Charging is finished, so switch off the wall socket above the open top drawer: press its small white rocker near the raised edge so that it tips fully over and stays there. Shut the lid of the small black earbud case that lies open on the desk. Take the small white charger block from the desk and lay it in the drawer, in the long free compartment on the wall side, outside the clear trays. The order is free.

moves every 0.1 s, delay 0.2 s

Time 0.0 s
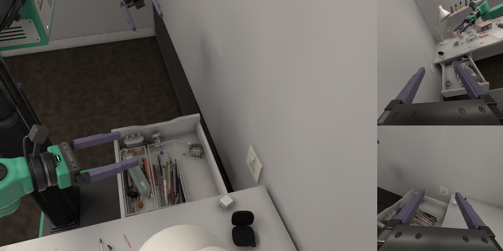C546 R467620350582524552555496416080e369598371 L468604460537529412410533472080e372593520

hold
R505503500500502501500
R513508499499505502460
R523514499499508503460 L500499500
R532520498498512504460
R537524498498515505460
R539525498498516505460
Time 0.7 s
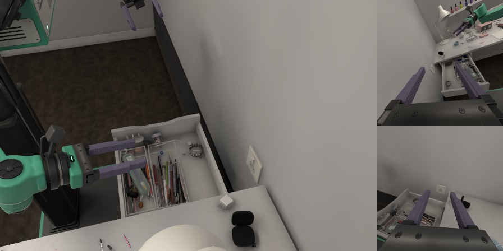C546 R477626350586529542545497411040e373601373 L468604460537529412410532472080e372593520

R540526497498517506500
R540526497499517506500
R539526497499517506500e524513507
R539526497500517506500e527513507
R539526497500516506500e530512506
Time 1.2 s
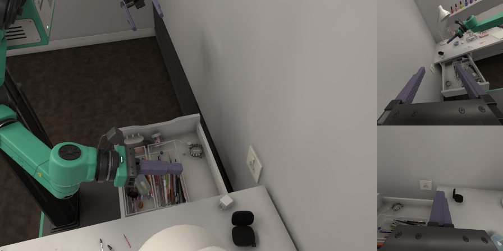C546 R499640348591539514516498401000e384608377 L468604460537529412410532472080e372593520

R538526497500516507500e534511510
R537527496500517507500e539510516
R535529496501517506500e544507522
R532530495502516506500e546503524
R529530495502515506500e546498522
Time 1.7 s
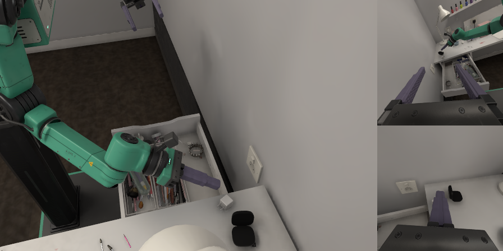C546 R521655347587548488486499401000e404614383 L468604460537529412410532472080e372593520

R522526496501513505500e539496517
R514519497501510504500
R507512498501506503500
hold
hold
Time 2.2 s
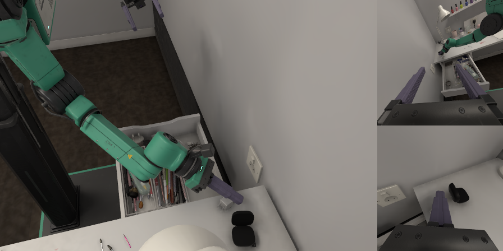C546 R532667345579555472467500406000e420613390 L469604461537529412410532472080e372593520

hold
hold
hold
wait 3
R498496492
R498492485
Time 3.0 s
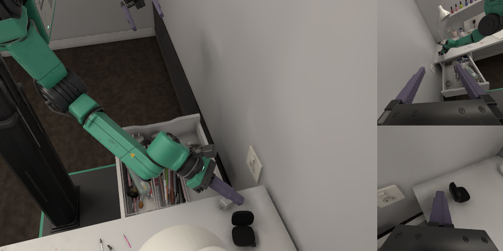C546 R532667345578556472466500406000e422612391 L468604461537529412410532472080e372593520

R499491483
R500490484
R501490484
R502492485
R502496484
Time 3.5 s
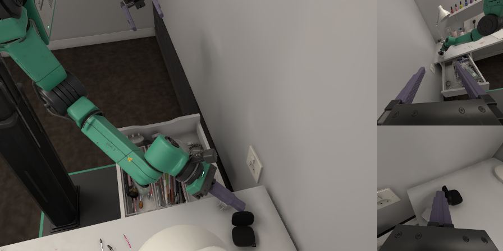C546 R532663337578556472466500406000e423613387 L468604460537529412410532472080e372593520

R501499483
R500503484
R500506485
R499509487
R499511489
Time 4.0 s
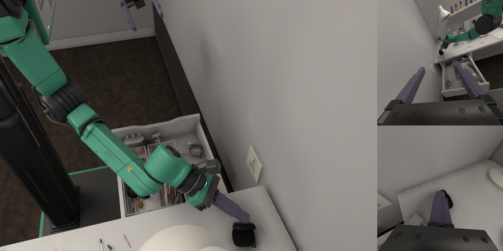C546 R533663330578556472466500406000e425613381 L468604460537529412410532472080e372593520

R498511491
R498510494
R497506497
hold
hold
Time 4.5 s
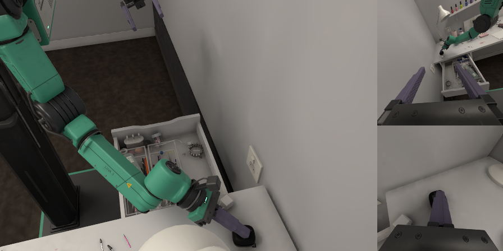C546 R533669324578556472466500406000e425613373 L468604460537529412410532472080e372593520

hold
hold
hold
R499495502500494500500
R498490506501487501500
R496489508501484501500
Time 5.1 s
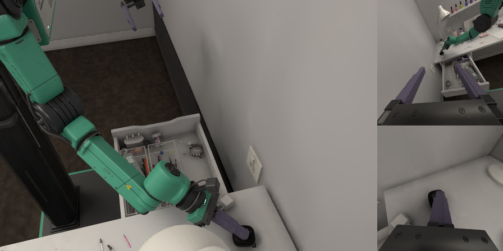C546 R532669324579556474469500405000e424613371 L469604460537529412409532472080e372593520

R495490509501483501500
R495491511500482502500
R494493513500481502540
R492496514500481502540e499497490
R490499514500482501540
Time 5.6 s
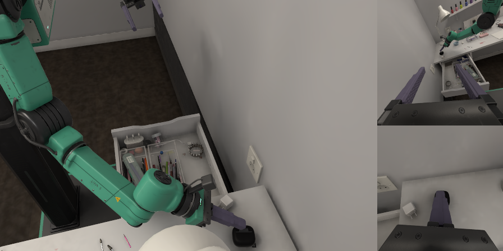C546 R530664329581558498498500400000e420612364 L468604460537529412410532472080e372593520

R490500515500482501540
R489501516500482502532
R489502515500482502500
R489503515500482502500
R489502515499482502500
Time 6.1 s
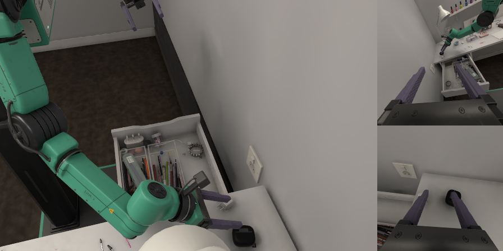C546 R525665338574561528535500406060e420610357 L468604460537529412410532472080e372593520

R489501515499482502500
R489501513500484502500
R491501510500487501500
R495500506500492500500
hold
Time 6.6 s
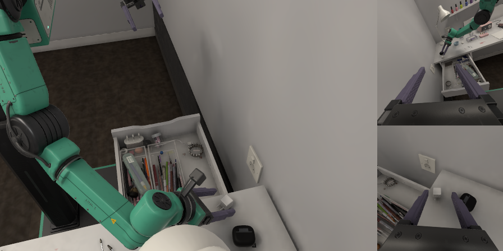C546 R519666345561564548562500421060e424607351 L468604460537529412410532472080e372593520

hold
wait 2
R499499501
hold
R499499501
hold
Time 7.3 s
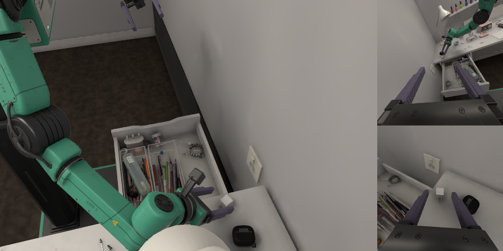C546 R519666346559564549564500423060e424606351 L468604460537529412410532472080e372593520

hold
R503507503
R507515506499500500500
R509517508
R509517508
R508514507
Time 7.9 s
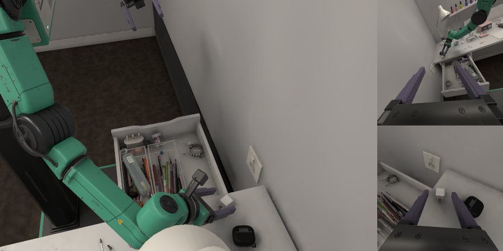C546 R522672348559564549564500423060e429606352 L468604460537529412410532472080e372593520

R506509505500501501500
R502504502
hold
R499499500
R499499501500500500460
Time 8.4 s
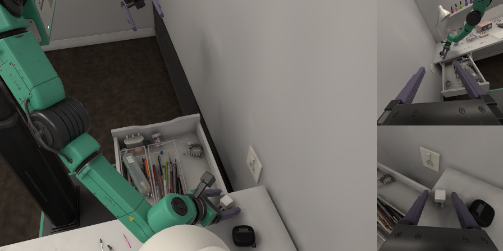C546 R525676350559564549563501422060e434604353 L468604460537529412410532472080e372593520

R499499501500500499460
R499499500500500499460
R499499500500500500464
hold
hold
R499498500
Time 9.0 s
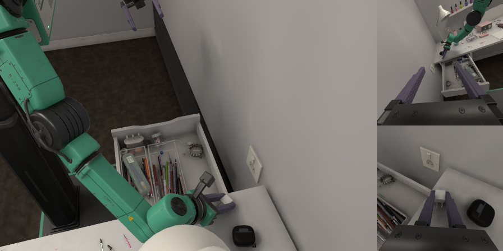C546 R525676351559564549563500422025e434604354 L468604460537529412410532472080e372593520

R499493501
R499487504
R498481506e486507504
R497477506
R497479505
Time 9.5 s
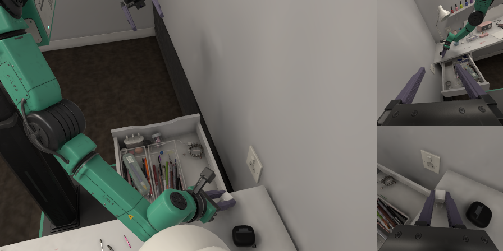C546 R525671352559565548563500422025e430606354 L468604460537529412409532472080e372593520

R498485504
R499492502
hold
hold
R496500509500503500500
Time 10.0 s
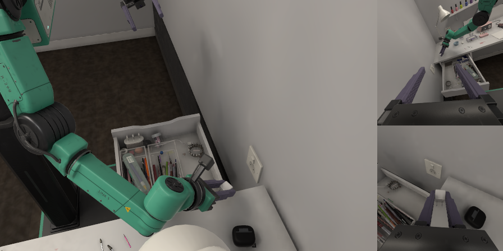C546 R524665354559564549563500423025e426608354 L468604460537529412410532472080e372593520

R492500520500506500500
R487501533500509500500
R484503542500512499500e464512531
R484511543500515499500e466510539
R486521540500516499500e473506540
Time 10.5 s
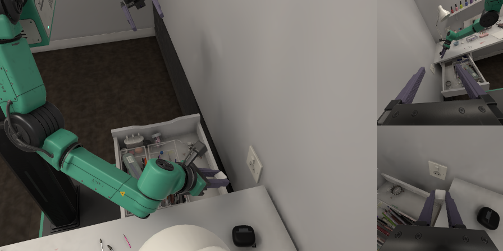C546 R519666367565565540552500415025e413612363 L468604460537530412409532473080e372593520

R489533531500515499500e484503537
R492543522500515500500
R494547516500513500500
R495547511500511500500
R496541505500507500500
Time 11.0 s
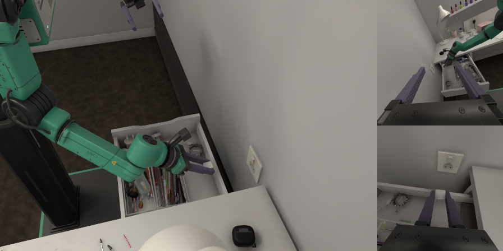C546 R514685383574564520526500404025e406614381 L468604461537529412410532472080e372593520

R496533500499503501500
R498525498
R499517500499500500517
R499508500
R500502499500501501500
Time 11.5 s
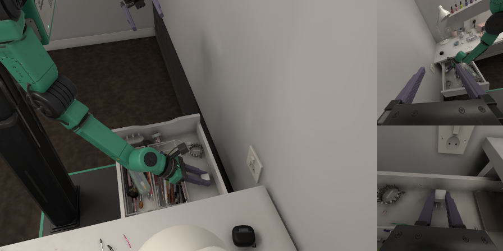C546 R513701384575564516521500402025e416614387 L468604461537529412410532472080e372593520

hold
R499499499500500500500
hold
hold
hold
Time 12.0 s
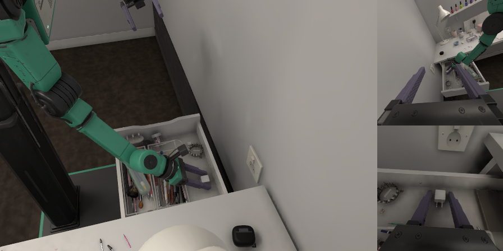C546 R513702384575564515520500402042e419613388 L468604461537529412410532472080e372593520

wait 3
R500500499
hold
R500499499
hold
R499497499
R499489499
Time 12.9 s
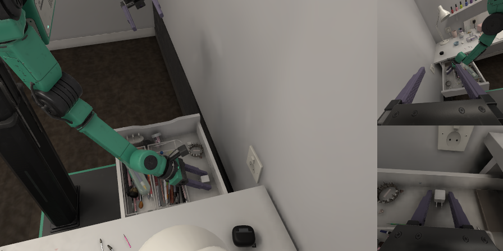C546 R513703384575564515520500402042e419613388 L468604461537529412410532472080e372593520

R500478499500500500460
R503465499500500498460e472503487
R508456500501501496464e476501489
R520455499502501495500e492500493
R532461498502501494500e510500498
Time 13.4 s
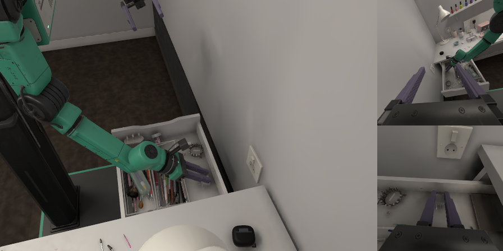C546 R514691383576563514519499402000e408614383 L468604460537529412409532472080e372593520

R542473497502501494500e527500497
R545485496501501494500e537499495
R536492496501501495500
R523495497
R511497499500500499500
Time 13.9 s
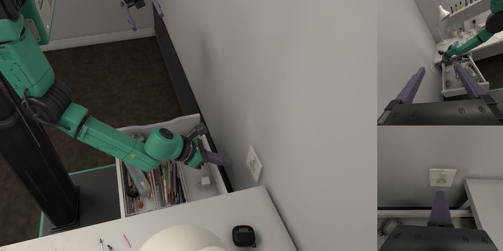C546 R534676382582555514517500401000e421614381 L469604461537529412410532472080e372593520

hold
hold
hold
R499499499
hold
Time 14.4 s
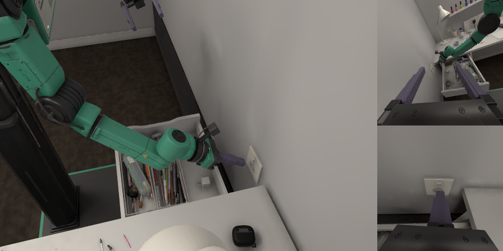C546 R539676382583554514517500401000e424613381 L468604461537529412410532472080e372593520

R502499501
R508499502
R511499503
R510499503
R507499502
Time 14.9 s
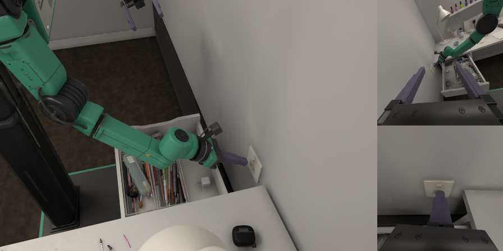C546 R542676383583553514517500401000e427612381 L468604461537529412410532472080e372593520

R505499501
R503499500
hold
hold
R493499497
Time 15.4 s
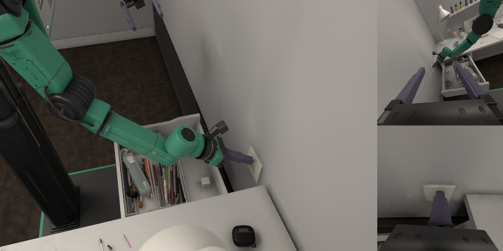C546 R544675383583554514517500401000e430611381 L468604461537529412410533472080e372593520

R484497495500500499540
R475490494500500499540e469507496
R468483494500500500540e461507497
R466476494500500501540e459504503
R467471494500500501540e462501508
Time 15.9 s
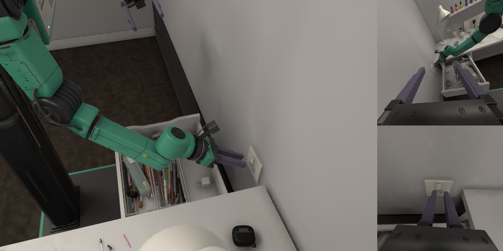C546 R535672381583553514517499401040e417614380 L468604460537529412409532472080e372593520

R470472494500500502500
R474475495
R480481496e479497499
R487487497e486498492
R494493498e493499493
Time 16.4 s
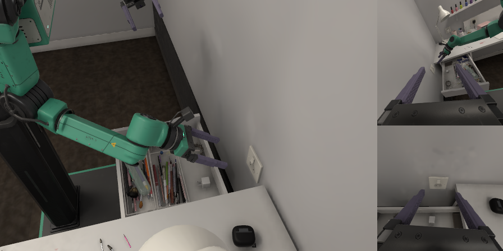C546 R519658378582556513516499401080e400613383 L468604461537529412409532472080e372593520

Re498500497
R499499500
hold
hold
hold
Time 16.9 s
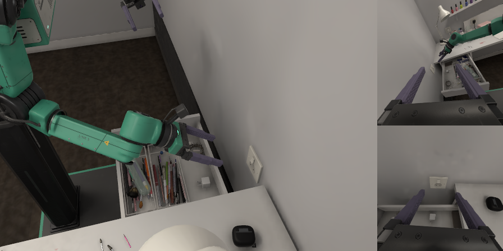C546 R518657378582555514517500401080e398613382 L469604461537529412409532472080e372593520

hold
hold
hold
hold
hold
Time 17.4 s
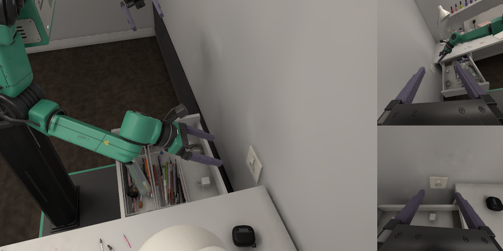C546 R518657378582555514517500401080e398613382 L468604460537529412410532472080e372593520

hold
hold
hold
hold
hold
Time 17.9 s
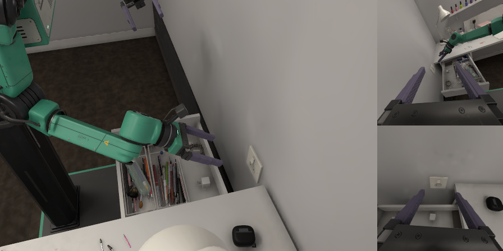C546 R518657378582555514517500401080e398613382 L468604461537529412410532472080e372593520

done
